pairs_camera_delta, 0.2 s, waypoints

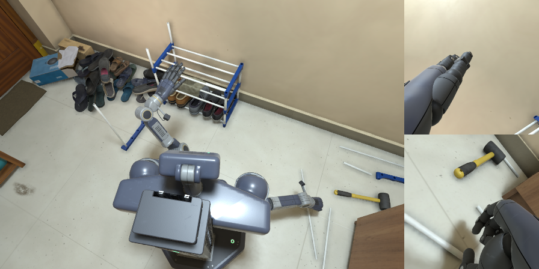R 670 428 1451, 7 46 88, 100 -6 -4, 13, tips 17 27 107, 17 67 108, 6 43 75, -10 40 66, -21 39 59. L -109 -247 1170, 55 -34 76, -29 78 56, 29, tips 56 -104 74, 27 -143 97, 4 -153 102, -18 -145 97, -40 -123 85. Base. Camera 1586, -5 -48 -88

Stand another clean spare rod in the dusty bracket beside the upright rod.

R: position x=-1 y=+28 z=+0 rotation rx=-0.3 ry=+1.0 rz=+3.3 grip=-1 thumb thumb_x=+0 thumb_y=+0 thumb_z=+0 index index_x=+0 index_y=+0 index_z=+0 middle middle_x=+0 middle_y=+0 middle_z=-1 ring ring_x=+0 ring_y=+0 ring_z=-1 little little_x=+1 little_y=+0 little_z=-1 | L: position x=+0 y=+0 z=+0 grip=-1 thumb thumb_x=+0 thumb_y=+0 thumb_z=+0 index index_x=+0 index_y=+0 index_z=+0 middle middle_x=+0 middle_y=+0 middle_z=+0 ring ring_x=+0 ring_y=+0 ring_z=+1 | base forward=+0 left=+0 turn_left=+0.0
